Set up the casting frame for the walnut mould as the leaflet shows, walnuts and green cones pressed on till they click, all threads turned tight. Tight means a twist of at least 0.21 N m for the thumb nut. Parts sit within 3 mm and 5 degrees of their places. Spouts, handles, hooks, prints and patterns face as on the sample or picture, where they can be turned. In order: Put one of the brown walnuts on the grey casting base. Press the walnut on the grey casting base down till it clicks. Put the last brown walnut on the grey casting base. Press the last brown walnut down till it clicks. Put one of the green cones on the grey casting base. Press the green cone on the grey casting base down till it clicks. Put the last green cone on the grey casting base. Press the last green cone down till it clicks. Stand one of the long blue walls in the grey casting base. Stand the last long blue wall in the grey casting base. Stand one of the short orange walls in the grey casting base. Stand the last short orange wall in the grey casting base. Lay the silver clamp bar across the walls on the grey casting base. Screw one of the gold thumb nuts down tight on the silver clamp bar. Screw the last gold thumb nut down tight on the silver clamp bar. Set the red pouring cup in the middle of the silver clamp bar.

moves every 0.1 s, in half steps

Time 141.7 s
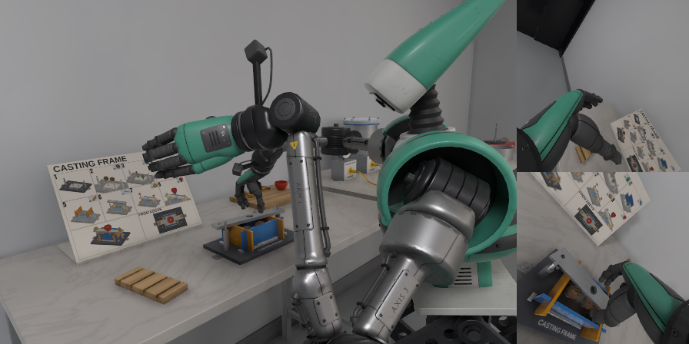C512 R491585519515598515433499574053t515513624i524581625m507581625r490540565l478540559e561542554 L465521409456523587587486548096t515512623i521394624m504394625r487393622l472396602e521585348

hold
hold
R500502503497502503500t500502500i500499500m500499500
R498504504495504507500t501510500i499495500m500496500r500500499l501500499
R497508508491508511500t500503500i500499500m500499500r500500501l501500501
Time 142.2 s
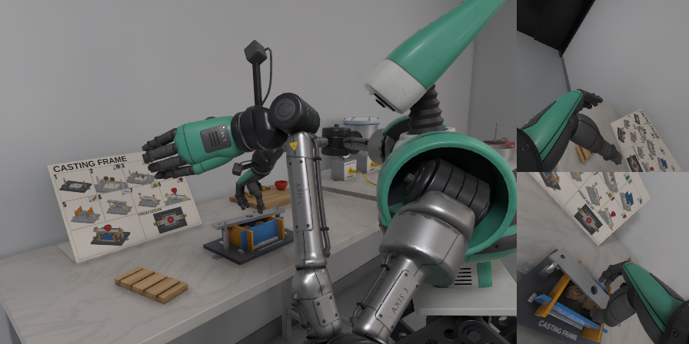C512 R491585519513598513434499575049t515515624i524580625m507579625r490540566l478540559e562543555 L465521409456523587587486548096t515512623i521394624m504394625r487393622l472396602e521585348

R495510510488512514500t501511499i500494499m500495499r500500499l501500499
R495514512485514516500t500496500i501500500m500500501r500500501l500500501
R494514511486514518500
R495516510489510515500i500502501m500502501
R497518506492506510500
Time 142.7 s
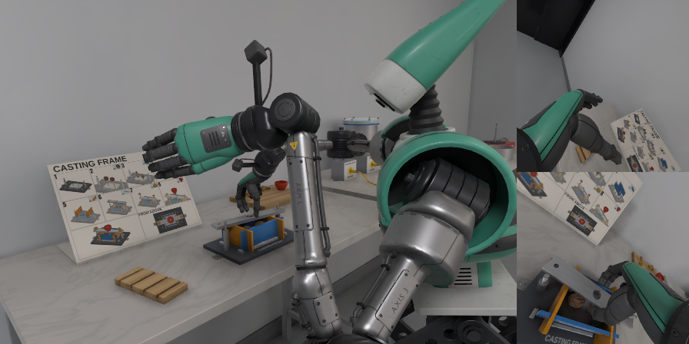C512 R489589521501600502442499582047t515516624i524578625m507578626r490540566l479539560e567546557 L465521409456523587587486548096t515512623i521394624m504394625r487393622l472396602e521585348

R498520504
R499518501499502501500
R500512500
hold
hold
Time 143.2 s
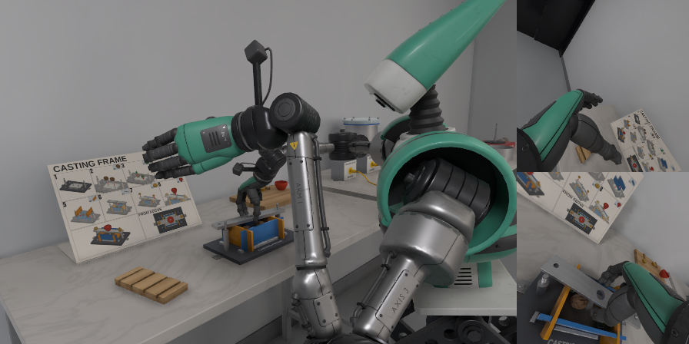C512 R489592521499600500443500582048t515515624i524578626m506578625r490540566l479540560e568547558 L465521409456523587587486548096t515512623i521394624m504394625r487393622l472396602e521585348

Rt500506500i500494500m500495500
R500502500
Ri500494500m500495500
Rt500504500i500498499m500495500
Rt500504500m500495500
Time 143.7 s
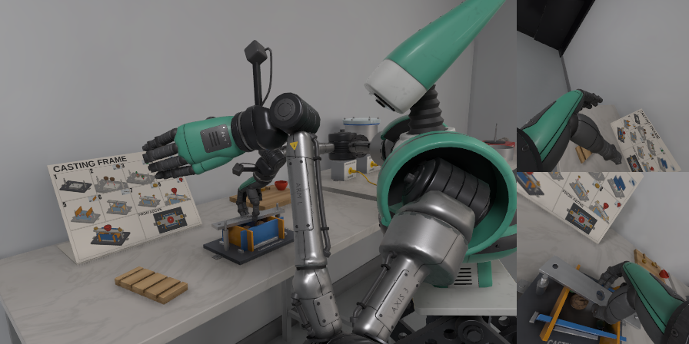C512 R489592522499600500443500582037t515521624i524574626m506572625r490540566l479540560e568547558 L465521409456523587587486548096t515512623i521394624m504394625r487393622l472396602e521585348

Rm500495500
Ri499496499m500499499
Rt501512497i499491499m500495498r500500497l500500498
Rt501520495i498487498m499491497
Rt502521494i499486497m499489496r500500497l501500497
Rt501520495i499486497m499488497r500500497
Rr500500497l501501498
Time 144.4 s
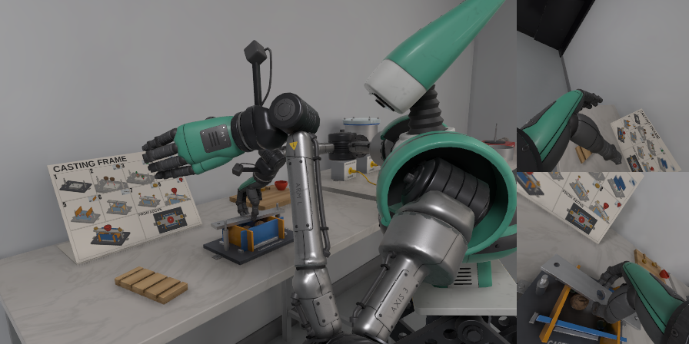C512 R489592522499600500443500582033t516524624i524573625m506572625r490540562l479540557e568547558 L465521409456523587587486548096t515512623i521394624m504394625r487393622l472396602e521585348

Rr500500497l500500498
Rm500488496r500500497l500500498
hold
Rr500501497l500501498
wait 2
R501498499r499501498l500501498
R500494500499500501500
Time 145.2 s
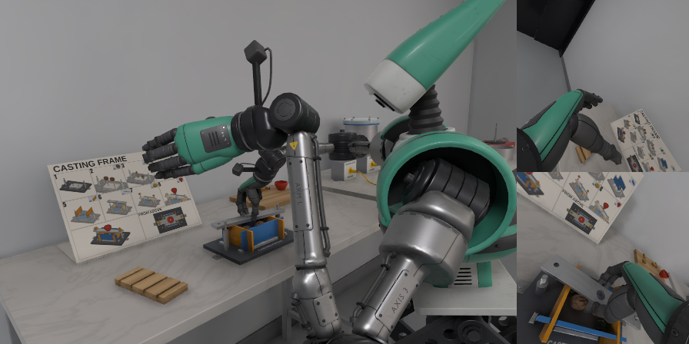C512 R489592522499600500443500582033t516524624i524572625m506572625r490541557l478541552e568547558 L465521409456523587587486548096t515512623i521394624m504394625r487393622l472396602e521585348

R500490500
R501486499497500503500i498487497r500502499
R503484500
R501484501498500504500
R501482501
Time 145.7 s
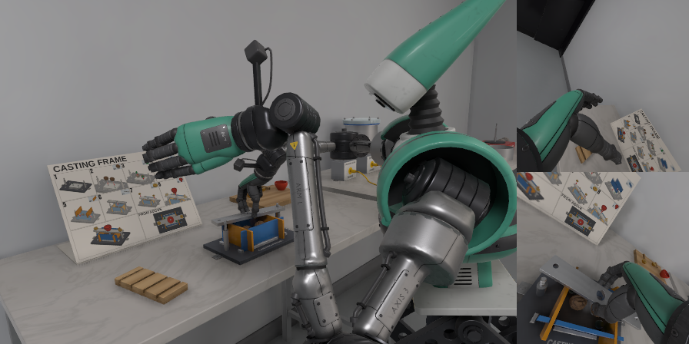C512 R489590522497600498443500582033t515523624i524571625m506571625r490543556l478542551e569547558 L465521409456523587587486548096t515512623i521394624m504394625r487393622l472396602e521585348

R500484500
R500486500499500501500
R500486500497500503500
R503486500
R504486499497498503500
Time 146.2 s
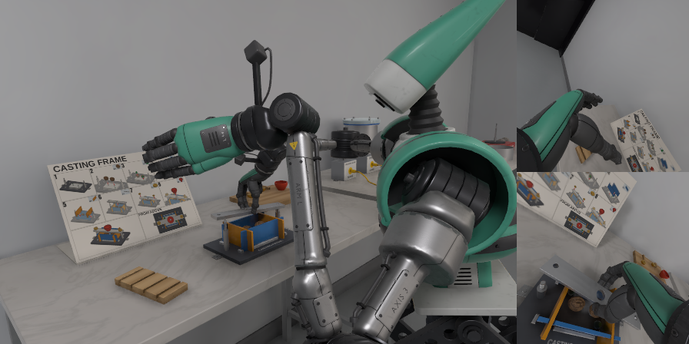C512 R489586522495600497443500582033t515523624i524571625m506571625r490543556l478542551e570546559 L465521409456523587587486548096t515512623i521394624m504394625r487393622l472396602e521585348

R504490496499494501500
R506492495499490501500
R508496490500488500500
R508498490500488500500
R508498490500488500500
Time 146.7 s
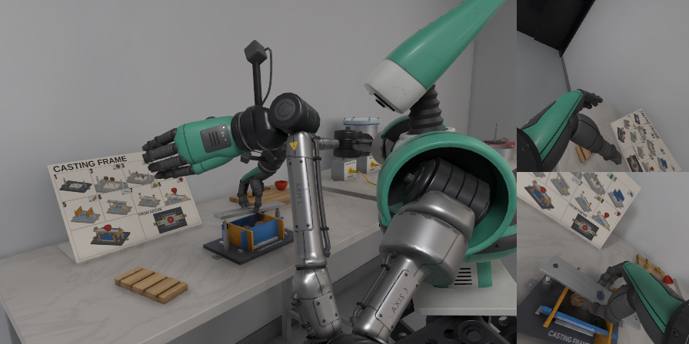C512 R490585520495600496436500577033t515523624i524571625m506571625r490543556l478542551e572546560 L465521409456523587587486548096t515512623i521394624m504394625r487393622l472396602e521585348

R509498492500488500500
R507498493500488500500
R506498495500492500500e506492503
R503498497500496500500
hold
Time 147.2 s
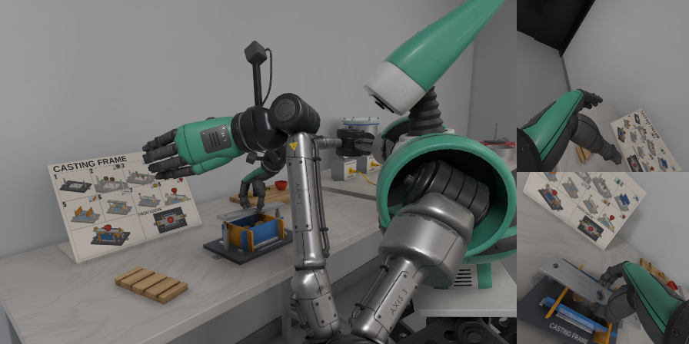C512 R492585519495600495431500572033t515523624i524571625m506571625r490543556l478542551e574545561 L465521409456523587586486548096t515512623i521394624m504394625r487393622l472396602e520585348

hold
R501496499
hold
Rt501521494i499489498
hold
hold
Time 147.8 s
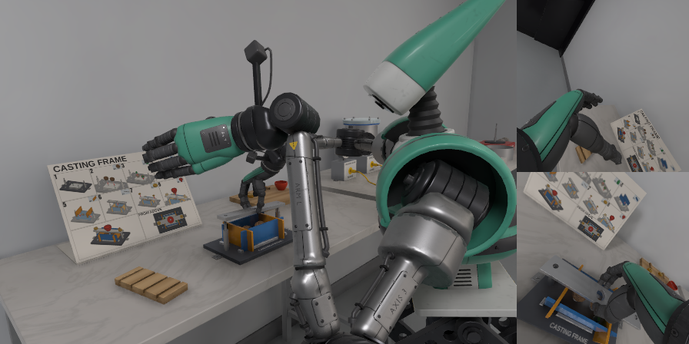C512 R492585519495600495431500572033t515523624i524571626m506571625r490543556l478542551e574545561 L465521409456523587587486548096t515512623i521394624m504394625r487393622l472396602e520585348

R500500500
R500500500501500499500
R497502500502502496500
R497504500502502496500
R499506499502500496500
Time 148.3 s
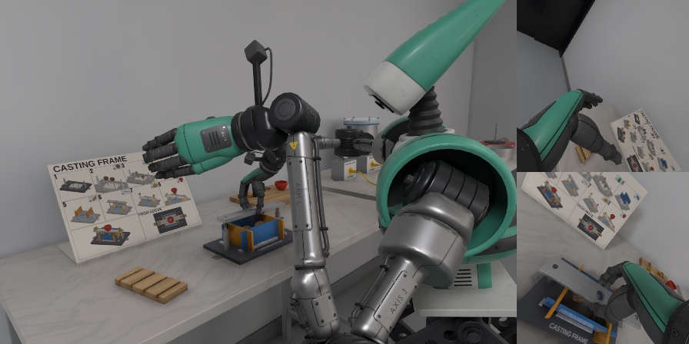C512 R491586519497600496432501573033t515523624i524571626m506571625r490543556l478542551e573545560 L465521409456523587587486548096t515512623i521394624m504394625r487393622l472396602e520585348

R501504499
R501502499501500499500
R500500500501500499500
hold
hold
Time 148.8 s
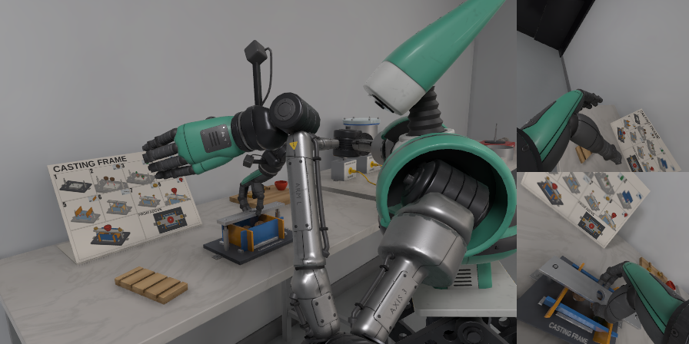C512 R491587519499600497431501573033t515523624i524571626m506571625r490543556l478542551e572545560 L465521409456523587587486548096t515512623i521394624m504394625r487393622l472396602e520585348

hold
R501500499
R501504499
R501508499501500499500
R500508500
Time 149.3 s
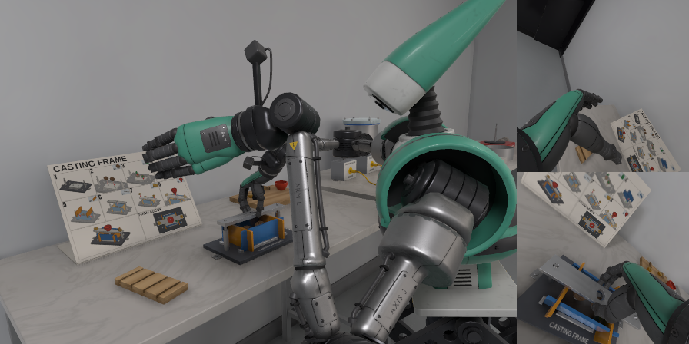C512 R491588519499600498431501573033t515523624i524571626m506571625r490543556l478542551e572546560 L465521409456523587587486548096t515512623i521394624m504394625r487393622l472396602e520585348

R500508500501502499500
R500510500
R500510500500500497500
R500510500
R500508500
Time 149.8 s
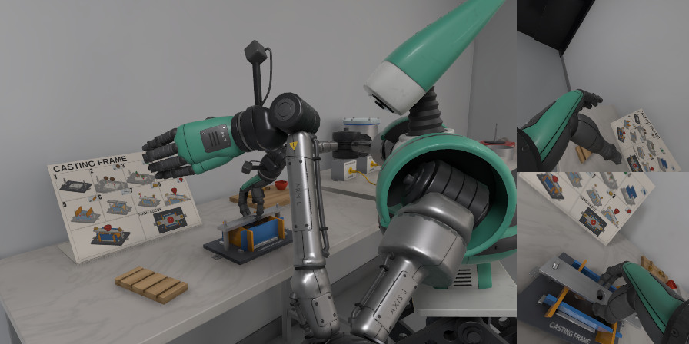C512 R491591519501600498432502573033t515523624i524571626m506571625r490543556l478542551e571547560 L465521409456523587587486548096t515512623i521394624m504394625r487393622l472396602e520585348

R501508499t502522494m499489497
R501506499
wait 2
R500502500
hold
Rt502516496i499492498m500492498
R501500499t501506499i500497499m500497499
R501496499500500500500t500499500i500501500m500501500
Rt500499500i500501500m500501500
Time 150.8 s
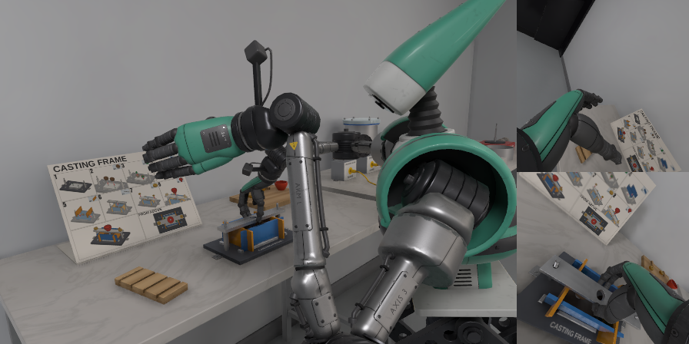C512 R491592519501600498432502573035t515522624i524572625m506572625r490543556l478542551e571547560 L465521409456523587587486548096t515512623i521394624m504394625r487393622l472396602e520585348

R500500500t500498500i500502500m500502500
Rt500498500i500502500m500502500
Rt500495500i500505500m500505500r500499501l500499501
Rt500496500m500503500r500499502l500500503
Ri500502500r500498506l500499503
Rr500499504l501497504
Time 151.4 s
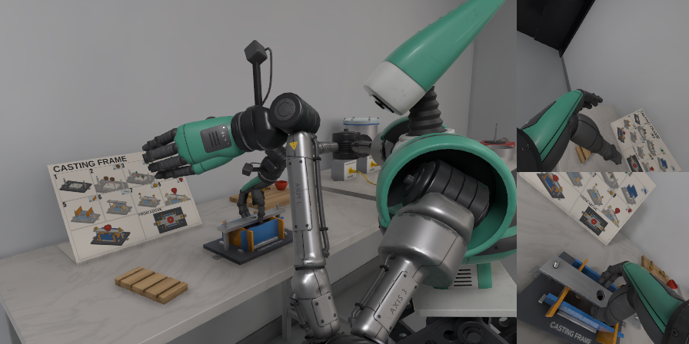C512 R491592519501600498432502573045t515517624i524577626m506577625r490542558l478541553e571547560 L465521409456523587587486548096t515512623i521394624m504394625r487393622l472396602e520585348

R501492499r500497504l501498505
R501478499r500498504l500500503
R500462500l500501503
R500450500l500500502
R500442500i499500500r500501501
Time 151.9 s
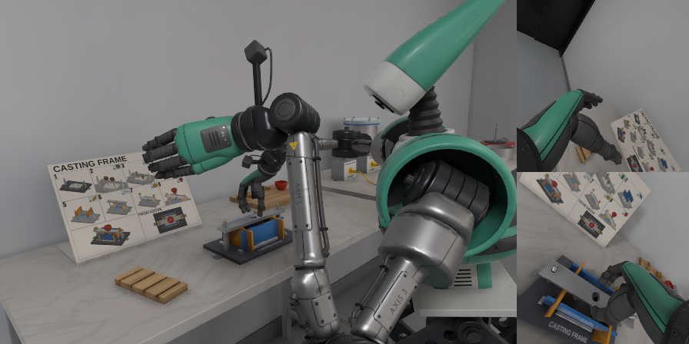C512 R491586519500600498432502573045t515517624i524577626m506577625r490539564l478540559e571545560 L465521409456523587587486548096t515512623i521394624m504394625r487393622l472396602e520585348

R501444499r500501501e496474498
R500450500r500501501
R500462500r500501501
R500476500
Rr500500501
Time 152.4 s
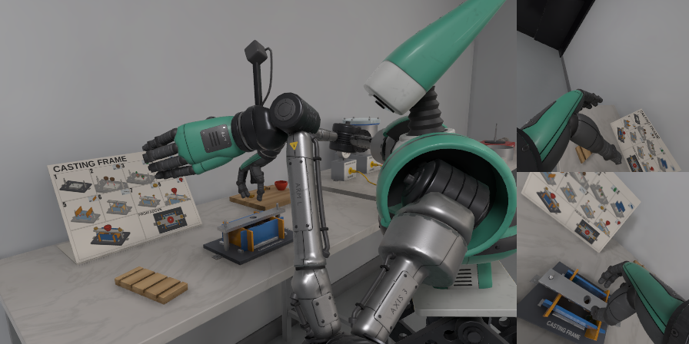C512 R491575518501600498432502573045t515517624i523577626m506577625r490540566l478539559e570541559 L465521409456523587587486548096t515512623i521394624m504394625r487393622l472396602e521585348

hold
hold
B500497500
B502487500
B504473500
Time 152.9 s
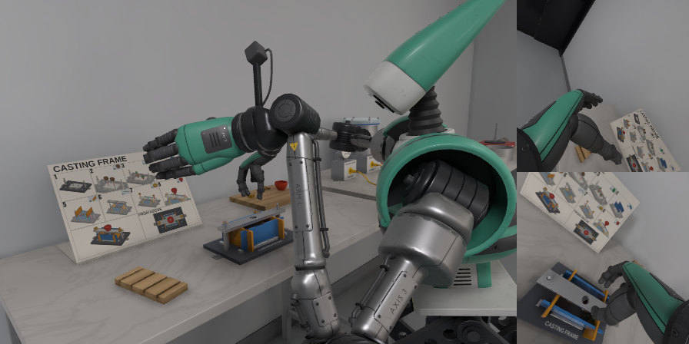C512 R492574520501600499432501573045t515517624i523577626m506577625r490540566l478539559e570541561 L466521410456523587587486548096t515512623i521394624m504394625r487393622l472396602e521585350

B506459500
B507448500
B508440500
B509437500
B509438500
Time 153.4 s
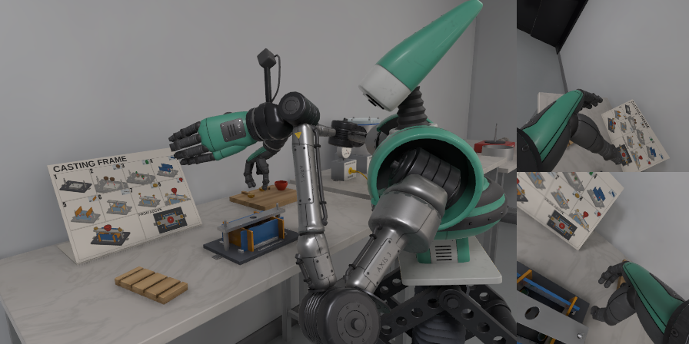C512 R496575549501600498432502573045t515517624i523577626m506577625r490540566l478539559e574541587 L470521440456523587587486548096t515512623i521394624m504394625r487393622l472396602e525585376

B508442500
B507449500
B505459500
B504472500
hold
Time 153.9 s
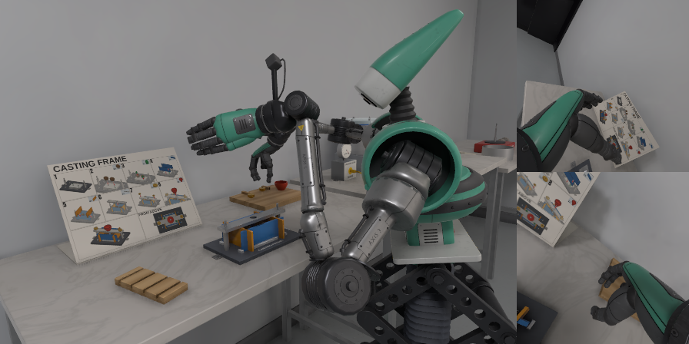C512 R500575571500600498432502573045t515517624i523577626m506577625r490540566l478539559e578541610 L474521462456523586587486548096t515512623i521394624m504394625r487393622l472396602e529585399

hold
hold
hold
hold
hold
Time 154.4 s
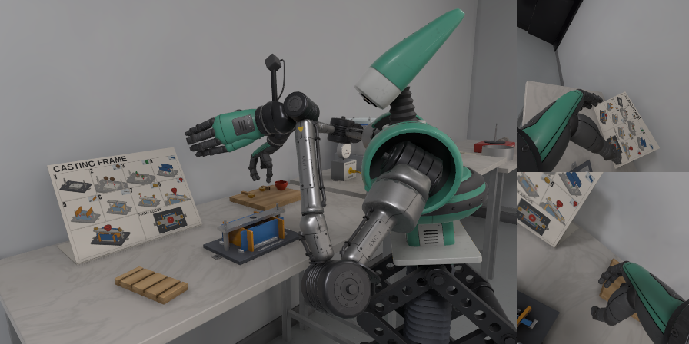C512 R500575570501600498432502573045t515517624i523577626m506577625r490540566l478539559e578541610 L474521460456523587587486548096t515512623i521394624m504394625r487393622l472396602e529585399

hold
hold
hold
R500480500t500502500i500499500m500499500
R501464504500498500500t501510499i500495499m500496499r500500498l501500499
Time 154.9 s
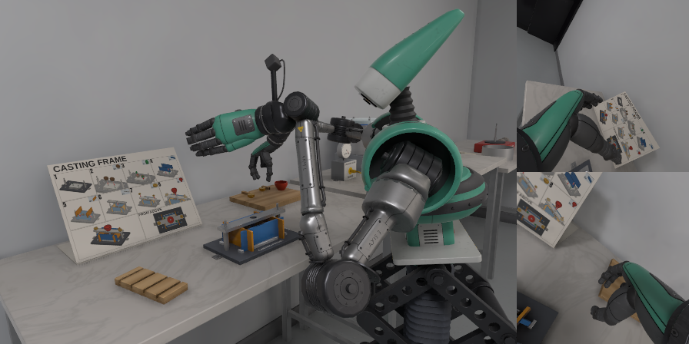C512 R500572570501600498432502573044t515517624i523576626m506576625r490540566l478539559e578540611 L474521460456523587587486548096t515512623i521394624m504394625r487393622l472396602e529585400

R502466526500492500500t500504500i500498500m500498500r499500500l501500500
R502484552500482500500t501511498i500494499m500494499r500500498l501500499
R502508579500472500500t499496500i500501500m500501500r500500501l500500501
R501526596499466501500
R502538603499464501500m500503501
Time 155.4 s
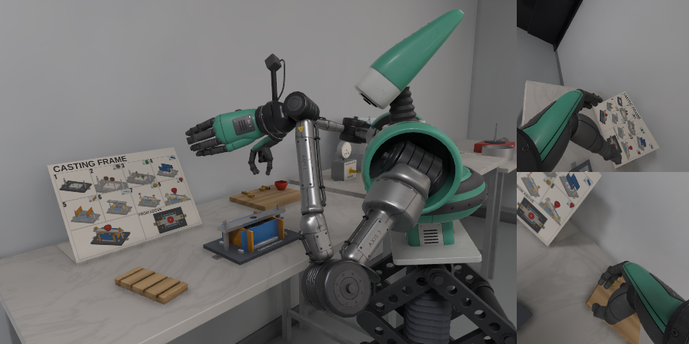C512 R500573587501600498418502557039t515520624i523574625m506574625r490540566l479539560e591541615 L474521461456523587587486548096t515512623i521394624m504394625r487393622l472396602e529585400

R503538605499464501500
R502538603500462500500
R502538603500462500500
R502538603499464501500
R503538605499464501500
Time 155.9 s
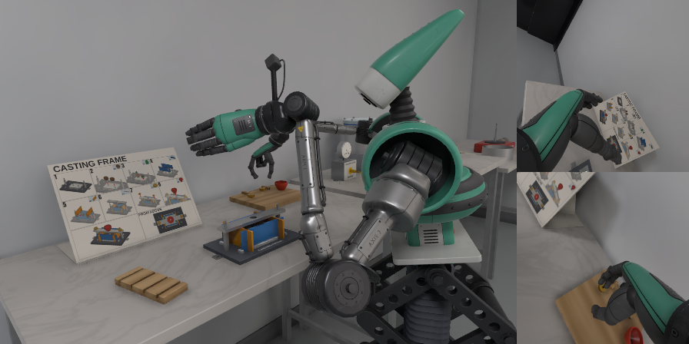C512 R500582613501600498404502529041t515519624i523574625m506575626r490540566l479539560e607544617 L474521461456523587587486548096t515512623i521394624m504394625r487393622l472396602e529585400

R503538605499462501500
R502538603500462503500
R500538602500462503500e482504500
R500536602501464501500e467502500
R501530596501466501500e455508498
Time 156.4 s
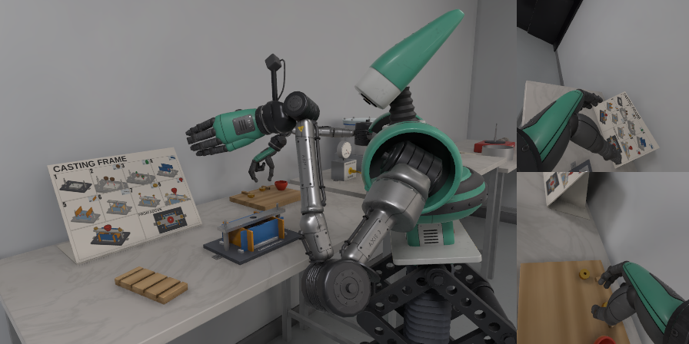C512 R501592640501600498400501498041t515519624i523574625m506575626r490540566l479539560e605545617 L474521461456523587587486548096t515512623i521394624m504394625r487393622l472396602e529585400

R500528584501470501500
R500522562501476501500
R502516541501484501500
R502506520
R501500507
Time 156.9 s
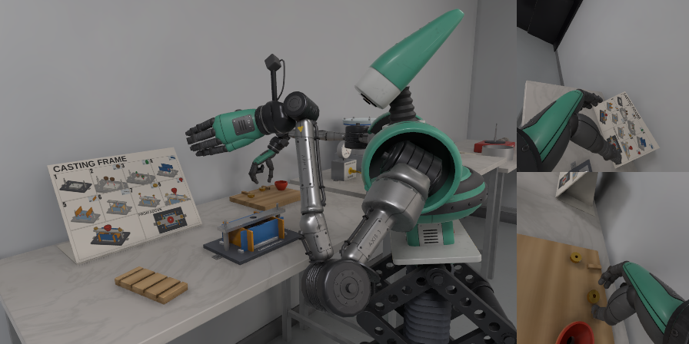C512 R501596652500600498401500483041t515519624i523574625m506575626r490540566l479539560e595548616 L474521461456523587587486548096t515512623i521394624m504394625r487393622l472396602e529585400

hold
R500500500
hold
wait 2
R499516499503500500500
R497532497
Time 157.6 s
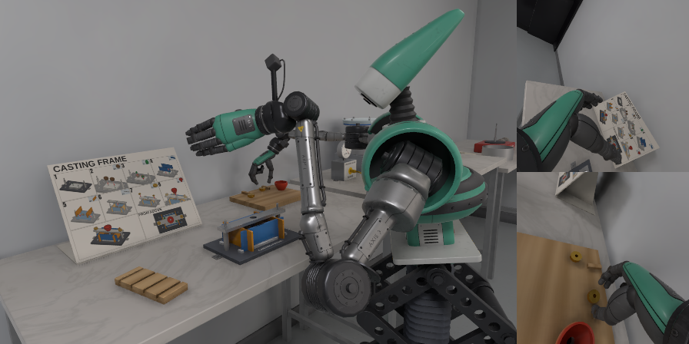C512 R501598652500600500401500483041t515519624i523574625m506575626r490540566l479539560e595548616 L474521461456523587587486548096t515512623i521394624m504394625r487393622l472396602e529585400

R497540497503500500500
R497534497t500503501i500498501m500497500
R499520499501500501500t500505501i500496501m500495500
R500508500t500505500i500496500m500494500
R501502501t500506500i500494500m500494500
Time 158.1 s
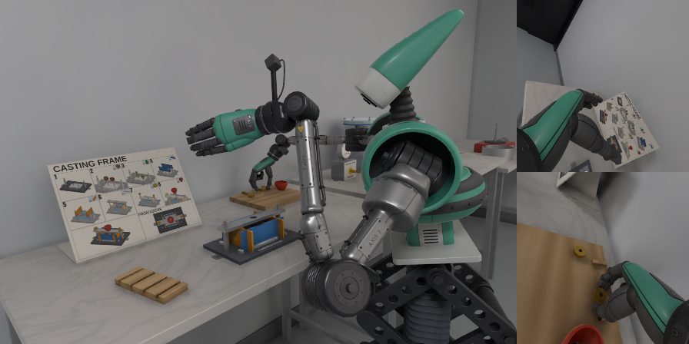C512 R500604651500600501401500483032t515523625i523571626m506570626r490540566l479539560e595550615 L474521461456523587587486548096t515512623i521394624m504394625r487393622l472396602e529585400

Rt500506500i500493500m500494500
R500500500m500494500
Rt500505500i500494500m500494500
Rt500504499i500497499m500498499
Rt501510497i500496498m500497498r500500498l500500498
Rt501516496i499494498m500495497r500500497l501500497
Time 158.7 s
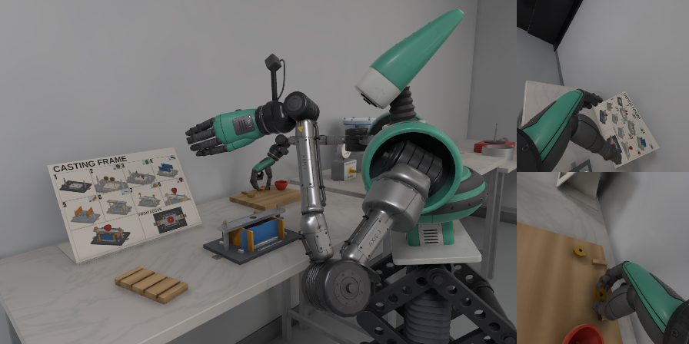C512 R500604651500600501401500483023t515527625i524565626m506565626r490540566l479539559e595551615 L474521461456523587587486548096t515512623i521394624m504394625r487393622l472396602e529585400

R500498500t502516495i499493498m500493497
Rt501515496i499492498r500500497l501501497
Rm500492497r500500497
R501496499i499491498l500500498
R500480494500498500500r500500497l500500498
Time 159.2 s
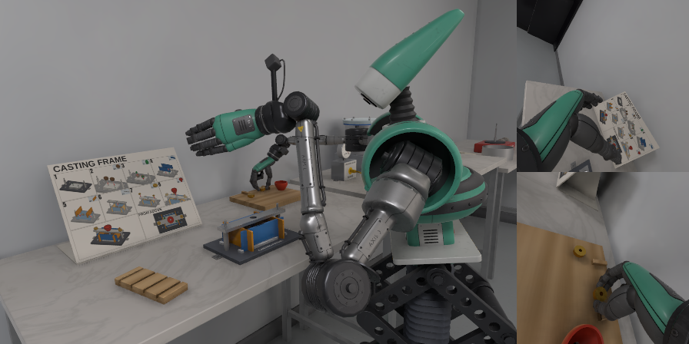C512 R500604651500600501401500483022t515528624i524565626m506565625r490540561l479540555e595550615 L474521461456523587587486548096t515512623i521394624m504394625r487393622l472396602e529585400

R499464484500496500500
R492462453500486500500r500501497l500501498
R487472420500476500500
R481480396500468500500
R480482389500466500500t502515496r500501498l500501498e499492501
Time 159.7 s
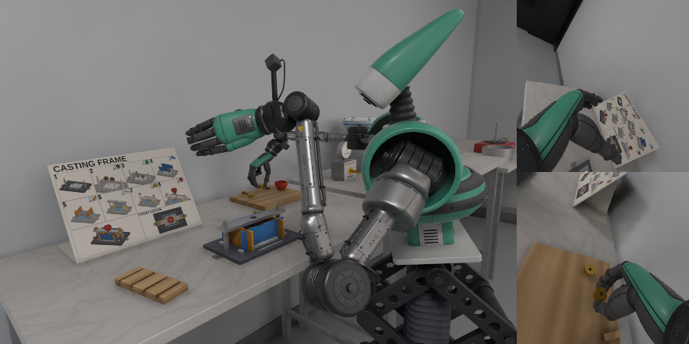C512 R498597637499600501405500469022t515528624i524565626m506565625r490541558l479541553e597549616 L474521461456523587587486548096t515512623i521394624m504394625r487393622l472396602e529585400

R480482386499464499500
R480482386499464499500
R480482383499464499500r499501499
R482484384500464500500
R480482386499464501500
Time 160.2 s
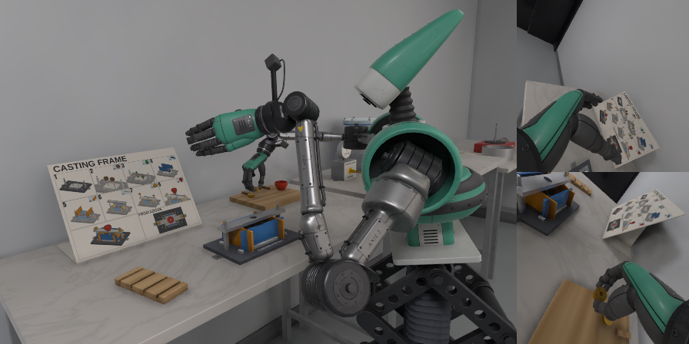C512 R493593608500600501419501441022t515528624i524565626m506565625r490542556l478541551e593549615 L474521461456523587587486548096t515512623i521394624m504394625r487393622l472396602e529585400

R480484386499464501500e459498491
R479482384497464500500e453498486
R479482384499464499500e447496483
R480482386500464500500
R480484386500466500500
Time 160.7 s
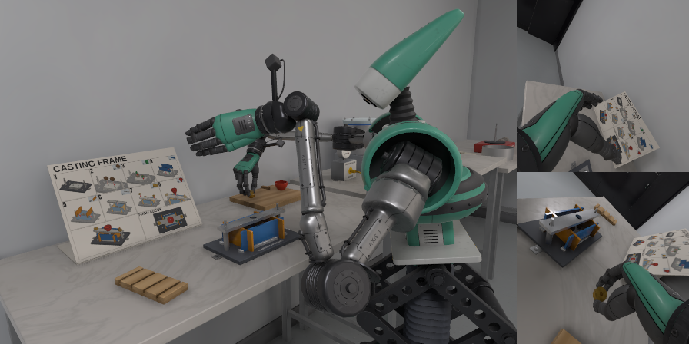C512 R487589579500600501442500419022t515528624i524565626m506565625r490542556l478542551e581548612 L474521461456523587586486548096t515512623i521394624m504394625r487393622l472396602e529585400

R480482386500466500500
R480482386500464500500
R480482386500464500500e430494458
R480484386497464500500e429492451
R480484386499466501500e429492445
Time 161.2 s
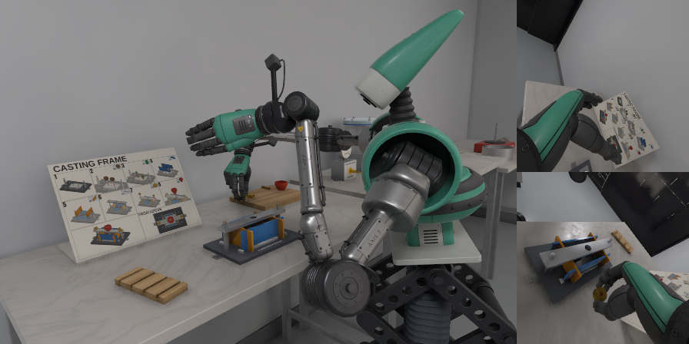C512 R482585550500600501470500405022t515528624i524565626m506565625r490542556l478542551e564548602 L474521461456523587586486548096t515512623i521394624m504394625r487393622l472396602e529585400

R480484386500466500500e428494435
R480484386500466500500e430494428
R479480384499464501500e428490417
R479482384499464501500e435488410
R480482386500464500500e439484399
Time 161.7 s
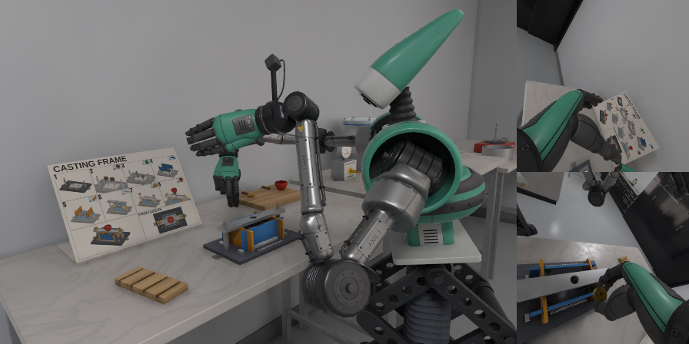C512 R477581521499600500500500400022t515528624i524565626m506565625r490542556l478542551e546546583 L473521461456523587586486548096t515512623i521394624m504394625r487393622l472396602e529585400

R481484393500466500500e447482394
R484486401500470500500
R488498427499478501500
R492508456499488501500
R497510484
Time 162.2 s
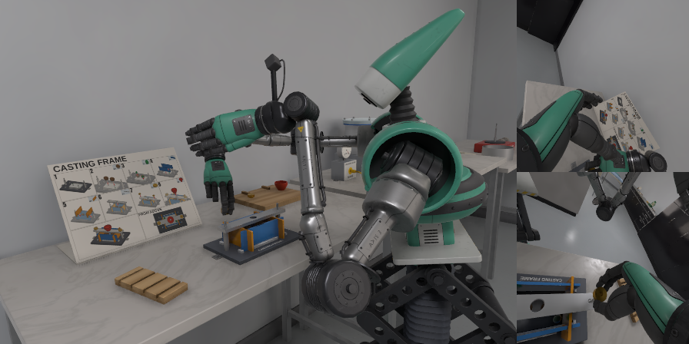C512 R473579499500600499523500403022t515528624i524565626m506565625r490542556l478542551e536543561 L473521460456523587586486548096t515512623i521394624m504394625r487393622l472396602e529585400

R499504496501498501500
hold
hold
hold
R500502503
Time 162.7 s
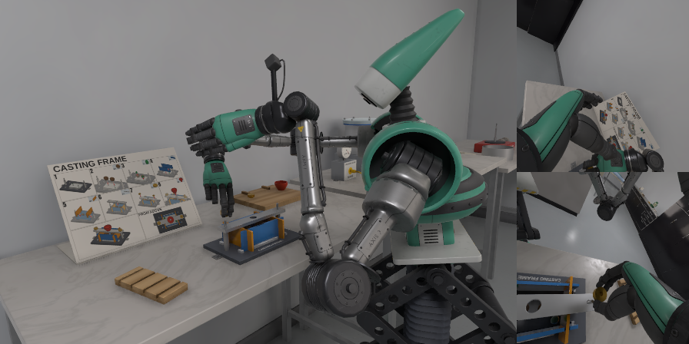C512 R473580498499600500524500403022t515528624i524565626m506565625r490542556l478542551e536543560 L474521460456523587587486548096t515512623i521394624m504394625r487393622l472396602e529585400

R500504506t503515496i498491497r500501500
R498508507
R497508506
R497510506499500499500
R498508504
